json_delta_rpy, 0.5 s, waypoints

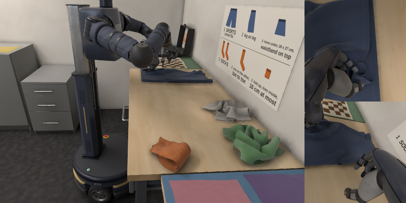R 402 -29 305, -8 4 -100, 51 86 0, 30, tips 15 15 125, 15 78 125, 6 43 74, -10 40 66, -21 39 59. L 259 254 172, -43 35 -83, -52 66 55, 11, tips 15 -28 124, 15 -66 125, 6 -43 74, -10 -40 66, -21 -39 60. Base. Camera 437 -1190 624, -8 89 -45, 99 11 4

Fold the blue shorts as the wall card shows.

{"right": {"position": {"x": 0.0, "y": 0.1, "z": 0.0}, "thumb": {"thumb_x": 0.2, "thumb_y": -0.2, "thumb_z": -0.4}, "middle": {"middle_x": -0.3, "middle_y": -0.1, "middle_z": 0.0}, "ring": {"ring_x": -0.1, "ring_y": -0.3, "ring_z": -0.5}, "little": {"little_x": 0.5, "little_y": 0.0, "little_z": -0.2}}, "left": {"position": {"x": -1.9, "y": 1.4, "z": -0.1}, "grip": 0.00, "thumb": {"thumb_x": 0.1, "thumb_y": -7.2, "thumb_z": 0.0}, "index": {"index_x": 1.1, "index_y": 10.2, "index_z": 0.2}, "middle": {"middle_x": -0.1, "middle_y": -0.5, "middle_z": 0.5}, "ring": {"ring_x": 0.0, "ring_y": 0.2, "ring_z": 0.3}, "little": {"little_x": 0.6, "little_y": 0.0, "little_z": -0.5}}}
